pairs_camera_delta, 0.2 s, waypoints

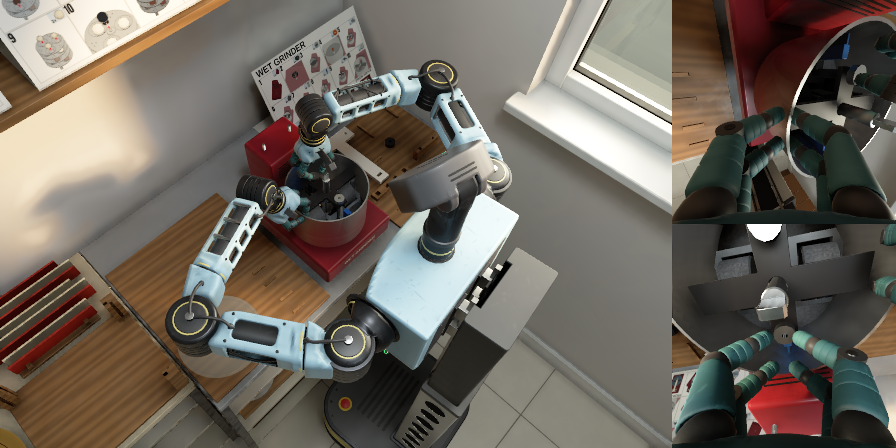R -64 -145 1351, -7 43 90, -82 48 -30, 19, tips 19 -19 130, 19 17 130, -19 13 129, -19 -13 129. L -96 -28 1304, 31 17 93, 62 -78 -6, 0, tips 19 7 131, 19 -6 130, -19 -7 130, -19 7 130. Base. Camera 1311, 1 -52 -85

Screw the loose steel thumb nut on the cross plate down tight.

R: position x=-6 y=+4 z=-5 rotation rx=-1.0 ry=-14.1 rz=-26.0 grip=-13 thumb thumb_x=+0 thumb_y=+7 thumb_z=-1 index index_x=+0 index_y=-9 index_z=-2 middle middle_x=+0 middle_y=-9 middle_z=-2 ring ring_x=+0 ring_y=+8 ring_z=-2 | L: position x=+0 y=+0 z=-2 rotation rx=-0.1 ry=+0.0 rz=+0.5 thumb thumb_x=+0 thumb_y=-21 thumb_z=-12 index index_x=-1 index_y=+25 index_z=-16 middle middle_x=-1 middle_y=+25 middle_z=-15 ring ring_x=+0 ring_y=-32 ring_z=-24 | base forward=+0 left=+0 turn_left=+0.0
